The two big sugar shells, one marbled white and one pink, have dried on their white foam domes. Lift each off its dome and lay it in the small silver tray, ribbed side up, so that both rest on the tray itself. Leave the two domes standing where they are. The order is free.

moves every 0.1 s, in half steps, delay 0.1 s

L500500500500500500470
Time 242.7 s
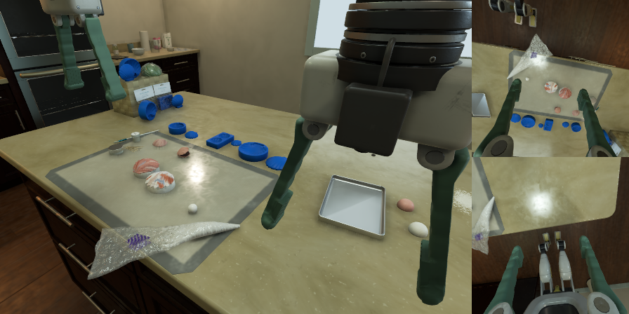C530 R524549294500600500583500444124e578457246 L434532368500600500417500556124e373445329

L496504499504512497500e484498488
L491512493511532492500e456500474
L484516488516550485500e423522473
L480520485517560479500e398552479
L480524485515566476500
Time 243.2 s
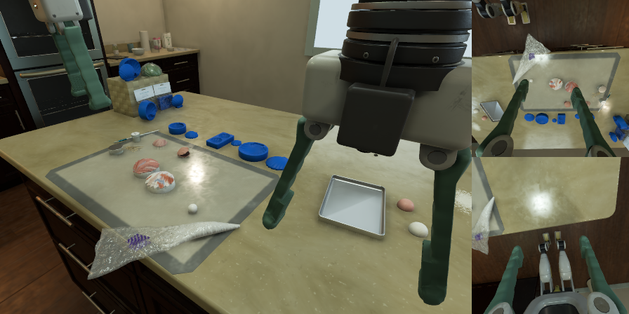C530 R524549293500600500583500444124e578457246 L431536366512599509441500581094e357450324

L480524485512568474500
L482524485510566472500
L483524482506566473500
L483524480502566473500
L483524482500564474500e464588499
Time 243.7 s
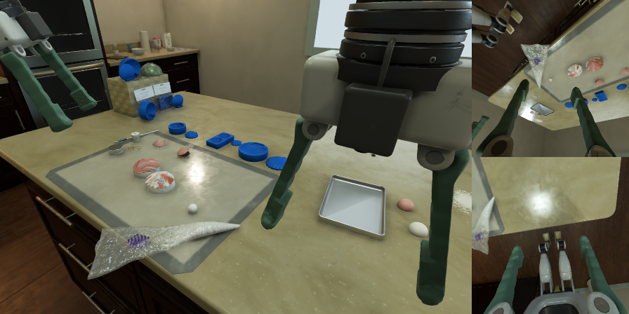C530 R524549293500600500583500444124e578457246 L426542361542591499502500600094e333482322

L485524484496560476500e483532492
L486520486495552481500e499482490
L482524485496540484500e501476490
L473536482497522492500
L467548481500508498500
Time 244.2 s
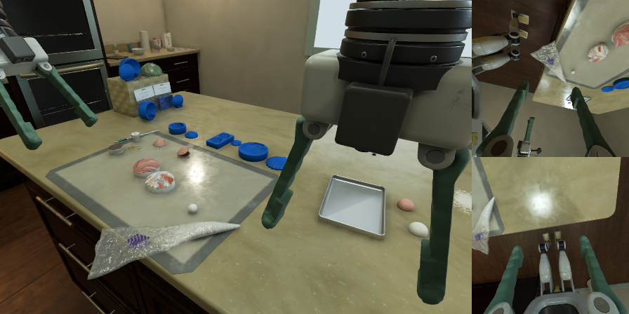C530 R524549293500600500583500444124e578457246 L421550357552582475543500590094e330485320

L468564489500504500500e484518484
L471580496e492494485
L483576507
L503554520
L512542529
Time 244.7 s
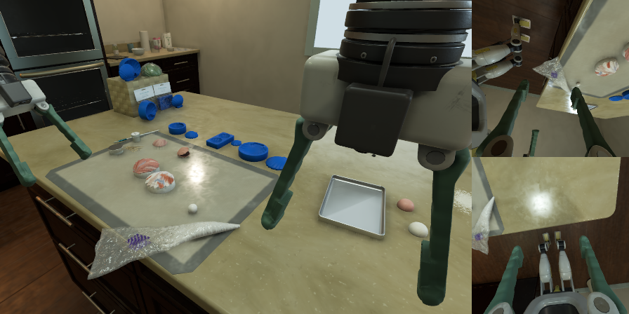C530 R524549293500600500583500444124e578457246 L416568357551582474545500589094e328491320

L515538530
L514528526
L511516519
L510508513
L512504512e510484511
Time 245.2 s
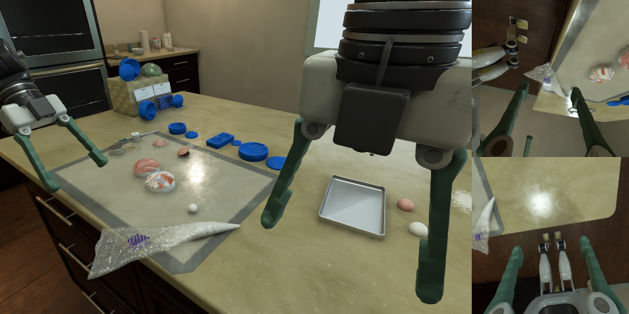C530 R524549294500600500583500444124e577457246 L419574363551582474545501589094e332499327

L512504514e510482511
L510508515e509476509
L510506515e511474508
L510506513e511478508
L510506513e511480508
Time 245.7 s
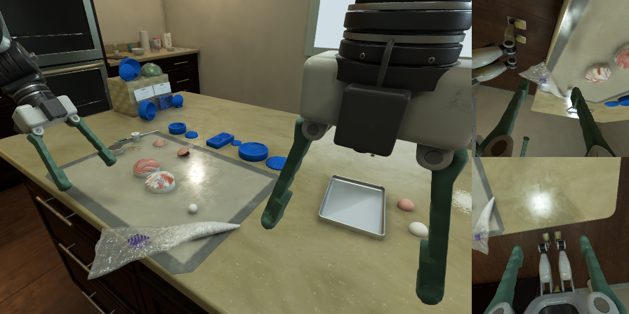C530 R524549294500600500583500444124e577457246 L422576367551582474545501590094e336492330

L510504513e511482508
L510506513e511482508
L510506515e516480510
L520508525e531468520
L534510541e556454534
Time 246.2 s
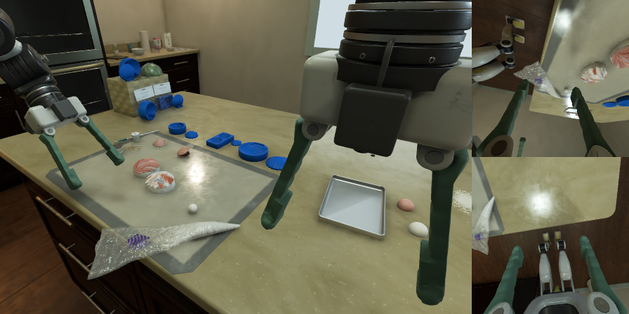C530 R524549293500600500583500444124e578458246 L426578372551582474545500590094e342485334

L546512554e573454544
L556512564e582466548
L563512573e584486550
L565514573e580506549
L561520568e573520544
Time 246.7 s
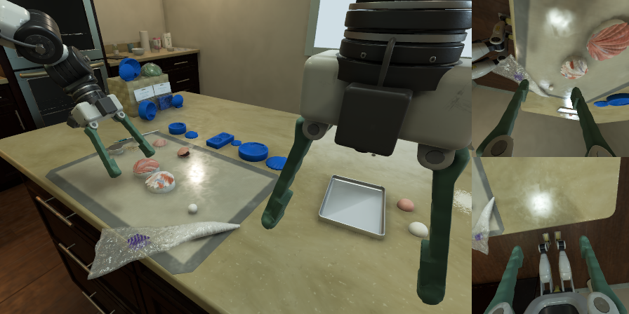C530 R524549294500600500583500444124e577457247 L441581389550582473545501589094e366478348

L548526553e556528534
L531532534e536526523
L515522520
L503510508
hold
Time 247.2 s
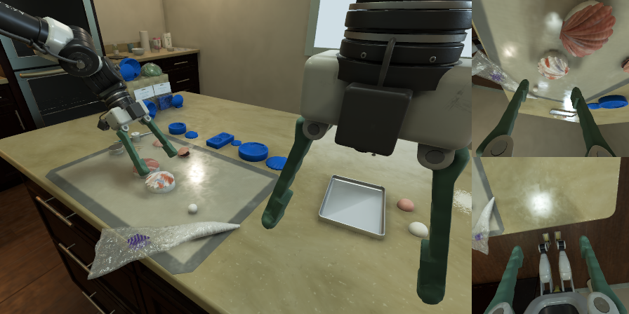C530 R524549294500600500583500444124e578457246 L449587397551582474545501589094e377483354

hold
hold
hold
L502520500500498500500
L504538499
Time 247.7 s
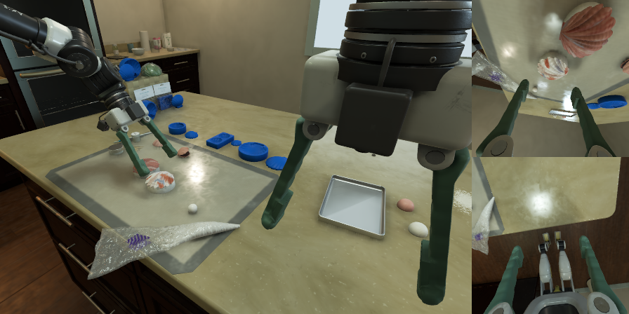C530 R524549293500600500583500444124e578457246 L449589397551582475544500590094e376484354

L504544499
L502542500
L500534500500498500500
L500524500
hold
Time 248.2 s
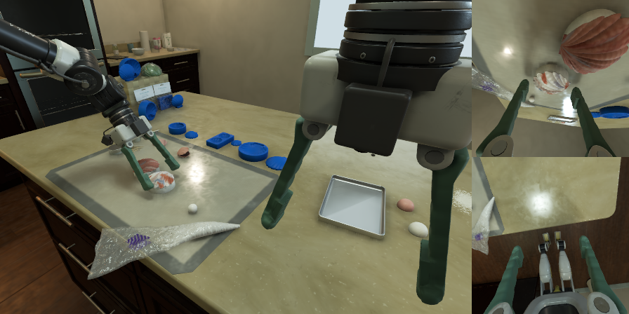C530 R524549294500600500583500444124e578457246 L450599397551582475543501590094e378490356

L500504498
hold
L500500500500500500479
hold
hold
hold
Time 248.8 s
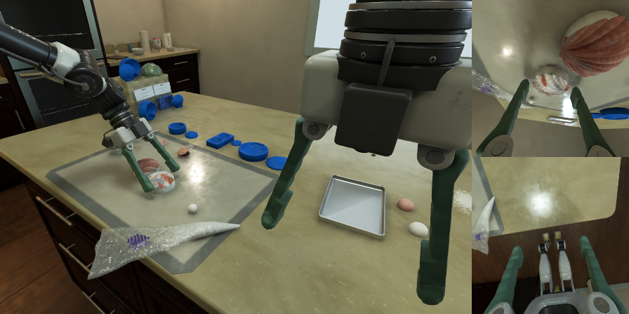C530 R524549294500600500583500444124e578457246 L450600397552582475543500590083e378491356

hold
hold
L500498500
L500484500
L500466500
